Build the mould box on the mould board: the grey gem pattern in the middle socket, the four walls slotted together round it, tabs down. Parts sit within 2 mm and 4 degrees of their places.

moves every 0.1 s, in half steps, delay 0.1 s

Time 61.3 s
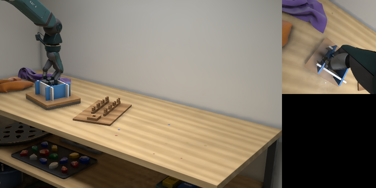C518 R401630696449579465566562542000t540559614i520543618m505544616e371526633

hold
Rm500501500
hold
Rm500502501
Rt505488505
Rt505487506m500503502
Rt505487505
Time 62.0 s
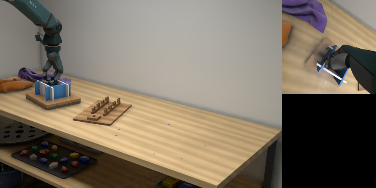C518 R400630696449579466566562543000t541557615i520543618m505544616e371526633

Rt505489503
Rt505498499i500499500m499500500
Rt506502497m500499499
Rt506505496m500498498
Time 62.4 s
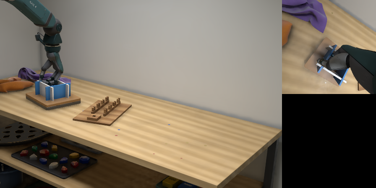C518 R400630696449579466566562543000t548543620i520544618m505546617e371526633

Rt506504497m500497498
Rt506503497
Rt506502497m500499500
Rt506501497m500501501
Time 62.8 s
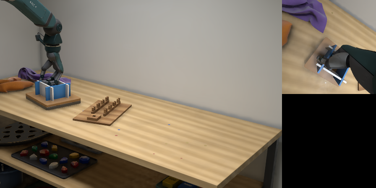C518 R401630696449579465566562542000t556548615i520543618m505543615e371526633

Rt506501497
Rt506501497m500502501
Rt505501497m500502501
Rm500503502
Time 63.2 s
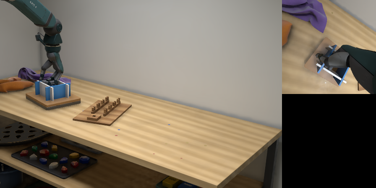C518 R401630696449578465566562542000t563550612i520543618m505543615e371526633

R502494498m500503502
R503482496m500503502
R503454496500502500500
R501426494t497500502m500499499
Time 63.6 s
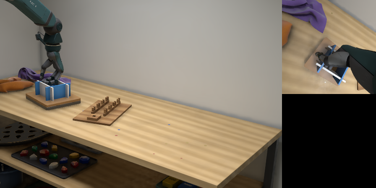C518 R401628696449579465566562542000t566550610i520543618m505547617e370525633

R503414480500502500500t495500503m500498499
R505420462500504500500t494500503m500498499
R509434439500510500500
R512444423500512500500t497500501m500499499
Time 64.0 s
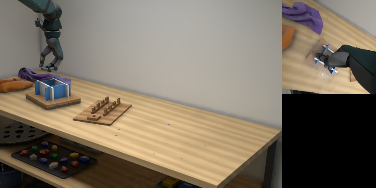C518 R402613692448579467567561541000t562550612i520543618m505545617e367518625

R513452413500514500500
R512454411500516500500
R512456411500516500500
R511458417500516500500
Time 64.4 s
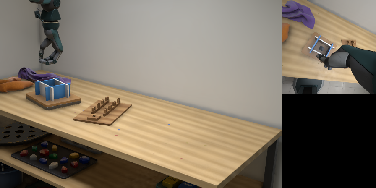C518 R404602675445579473572561534000t559550613i520543618m505545616e362510611

R507474448500510500500
R503490480500504500500
hold
hold
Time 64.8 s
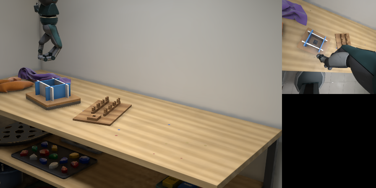C518 R405596663444580478574560529000t559550613i520543618m505545616e358506602

Rt494488506i501507503m500506504
Rt493491505i500505502
Rt494488506i500507503m500506504
Rt493486506i499507503m500506504
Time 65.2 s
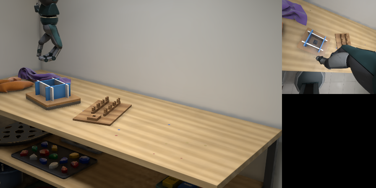C518 R405596663444580478574560529000t554543618i521548620m505549619e358506602

Rt492485506i499507503m500507504
Rt492486504i500507502m500507503
Rt492486503i500507502m500507503
Rt491487502i500507502m500507503
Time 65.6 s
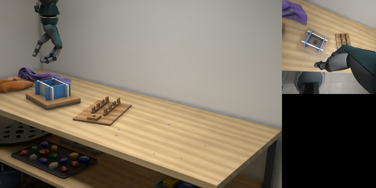C518 R405596663444580478574560529014t545527624i520556624m505557624e358507602

Rt491487502i500507502m500507503
Rt490487501i500507502m500507503
Rt490486500i500507501m500507502
Rt491487499i500507501m500507502
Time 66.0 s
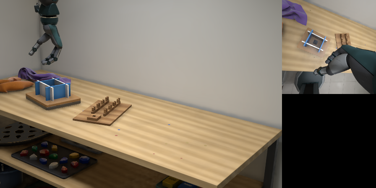C518 R405596663444580478574560529039t534510627i520565626m505566627e358507602

Rt490486498i500507501m500507501
Rt491487497i500507501m500506501
Rt491490497i500508500m500506500
Rt493494498i500508500m500506500
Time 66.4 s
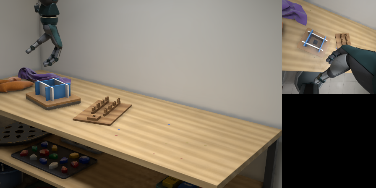C518 R405596663444580478574560529065t522494625i520574628m504574629e358507602

Rt496497499i501508500m500506500
Ri501508500m500506500
Ri501508500m500506500
Ri500508499m500506500
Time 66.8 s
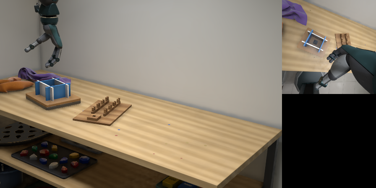C518 R405596663444580478574560529080t515488623i520584628m504582629e358507602

Ri500508499m500506500
Ri500508499m500506500
Ri500505499m500505499
Ri500504499m500505499
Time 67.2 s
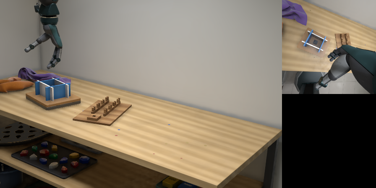C518 R405596663444580478574560529089t515488623i521594627m504589629e358507602

Ri500503499m500505499
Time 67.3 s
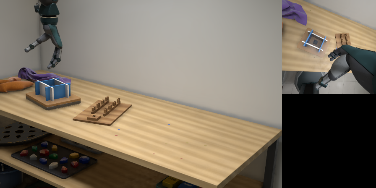C518 R405596663444580478574560529090t515488623i521595627m504590629e358507602

Ri500501500m500505499
Rm500505499
Rm500505499
Ri500501500m500505499
Rm500505499
Ri500502500m500505499
Ri500502500m500505499
Ri500504499m500503499
Ri500505498
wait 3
Ri500503499
hold
hold
Ri500504499
done
